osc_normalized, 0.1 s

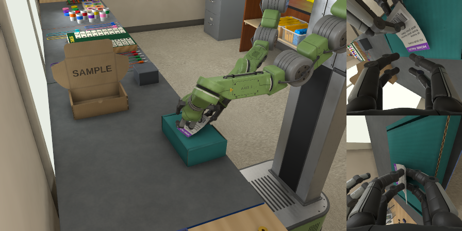R 517 8 868, 73 0 -68, -68 0 -73, 0, tips 18 -6 146, 18 8 146, -18 7 147, -18 -6 145. L 601 34 909, 1 -64 -76, 34 72 -60, 20, tips 18 18 147, 18 -18 147, -18 -18 146, -18 19 146. Base. Camera 1009 888 1534, -33 -77 -55, -92 40 0

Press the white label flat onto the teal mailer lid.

[0.000, 0.000, 0.000, 0.000, 0.000, 0.000, 1.00, 0.000, 0.000, 0.000, 0.000, 0.000, 0.000, 0.000, 0.000, 0.000, 0.000, 0.000, 0.000, 0.000, 0.000, 0.000, 0.000, 0.000, 0.000, 0.69, 0.000, 0.000, 0.000, 0.000, 0.000, 0.000, 0.000, 0.000, 0.000, 0.000, 0.000, 0.000, 0.000, 0.000, 0.000]
